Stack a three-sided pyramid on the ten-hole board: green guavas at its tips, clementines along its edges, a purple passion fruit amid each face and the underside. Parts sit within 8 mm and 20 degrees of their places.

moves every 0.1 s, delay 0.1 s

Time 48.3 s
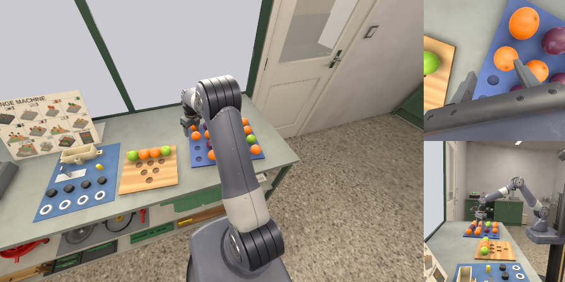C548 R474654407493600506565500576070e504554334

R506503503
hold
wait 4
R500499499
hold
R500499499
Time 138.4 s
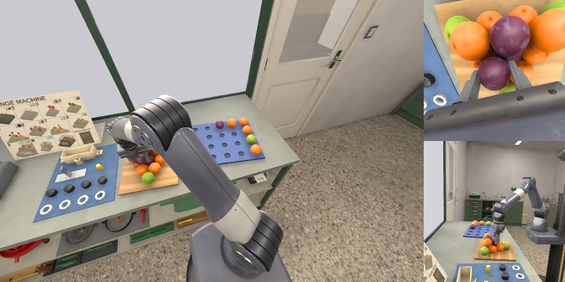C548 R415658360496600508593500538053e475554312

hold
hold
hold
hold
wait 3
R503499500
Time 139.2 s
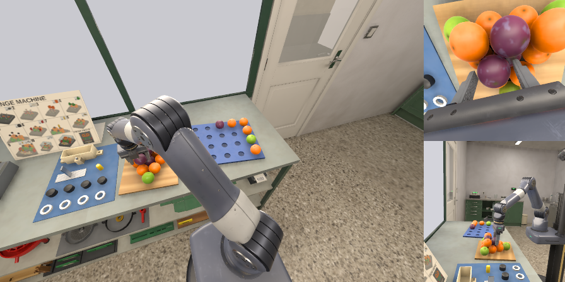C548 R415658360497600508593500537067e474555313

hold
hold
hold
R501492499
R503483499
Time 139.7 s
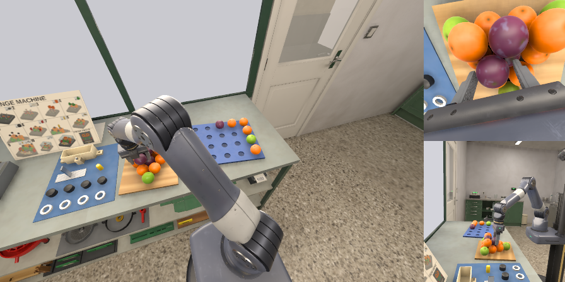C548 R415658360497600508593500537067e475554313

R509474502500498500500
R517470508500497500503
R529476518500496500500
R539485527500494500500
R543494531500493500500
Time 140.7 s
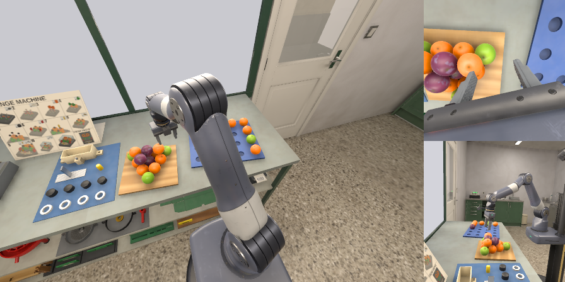C548 R448645384495600507585500553070e493546318

R544502532501493500500
R545502532500493500500
R544503532500493500500
R544502533501493499500
R544502532501494499500
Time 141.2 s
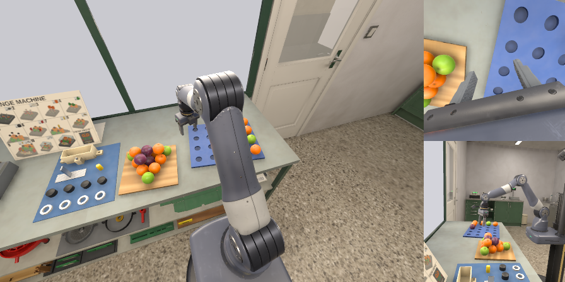C548 R472647402494600506577501564070e504548328

R544502531500494500500
R544502532500493500500
R544503532501493499500
R543504532501493500500
R543505531501493500500
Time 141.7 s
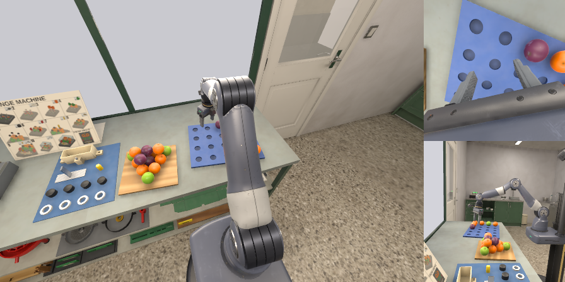C548 R496649420494600506568500574070e514556339

R542508530500494500500
R536511526500495499500
R524514517501496499500
R512512508501498500500
R504507502
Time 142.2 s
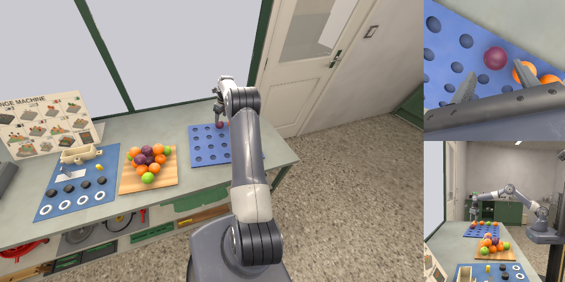C548 R514655433493600505560500580070e523568350

hold
hold
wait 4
R499499499
hold
hold
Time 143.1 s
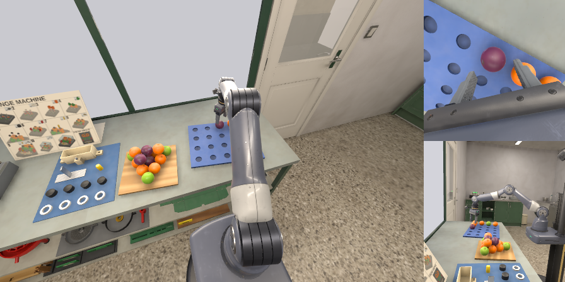C548 R514656434493600505560500580070e523570351

hold
R501508499500500500496
R501517498
R500525499500500500497
R499527500500500500496
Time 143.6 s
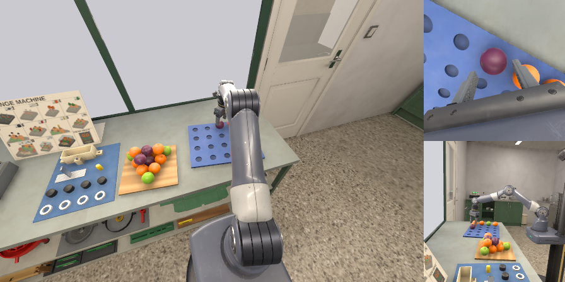C548 R514661434493600505560500580064e523571351

R498523500
R499514500501500500496
R500506499
R500501499500500500496
hold
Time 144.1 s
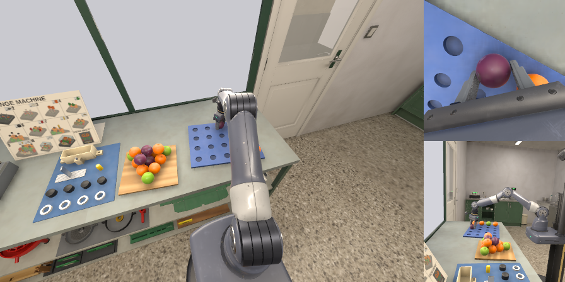C548 R514670434493600506560500580056e522576354

R500499499500500500496
hold
R501498499500500500496
hold
R500499500500500500506
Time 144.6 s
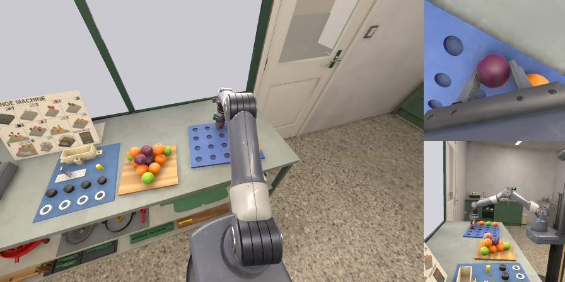C548 R514670434493600505560500580053e522576354

R500499500
hold
hold
hold
R500491499
R500482498
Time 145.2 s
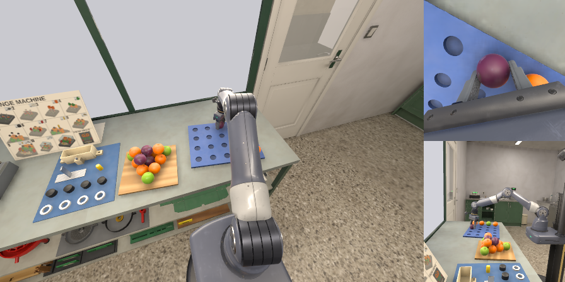C548 R514670434493600505560500580053e522576354

R497469495
R491460491
R480459482500501500500
R471467473499502499500
R465477468499503499500
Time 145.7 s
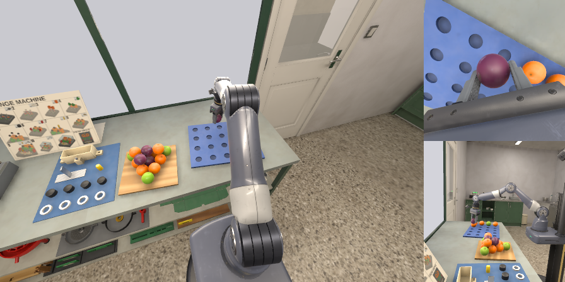C548 R507652428494600505561500579053e520565347

R461485465499503499500
R459491463499503499500
R459494463499503500500
R459495462499503500500
R460494464499503500500
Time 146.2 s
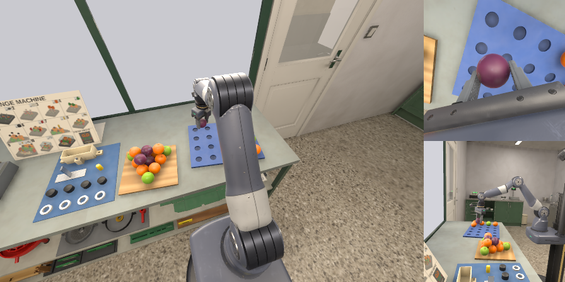C548 R485646409496600504565499576053e511552334

R460494464499502500500
R460495463499502499500
R460495463498503499500
R460494464498503500500
R460494463499503500500
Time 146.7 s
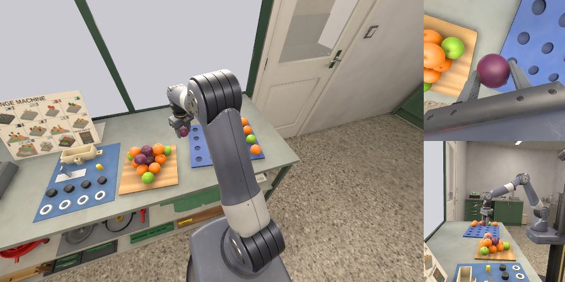C548 R463643390498600502569500572053e501545323

R460494463499503500500
R460495464499503500500
R460496464499503499500
R462497465499502499500
R465499468499502500500
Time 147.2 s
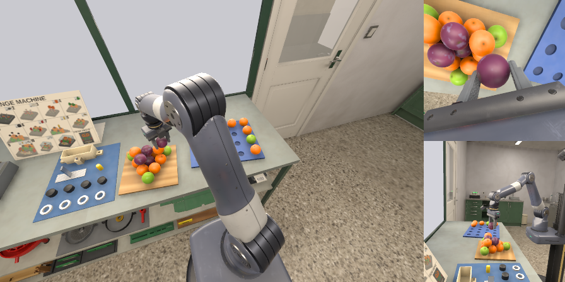C548 R440641370500600501573499568053e492543314

R476502478499502500500
R486504486
R494503494
hold
R502499500
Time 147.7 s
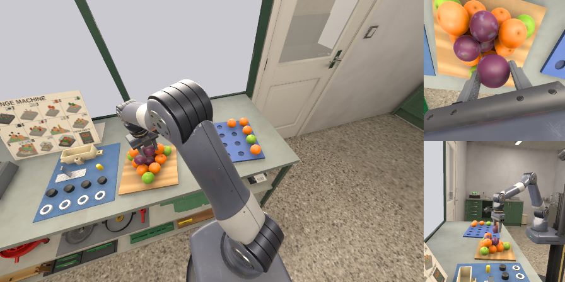C548 R430643361500600500575499567053e486545310

hold
R501500500
R501507500500501501500
R502516500
R502524500
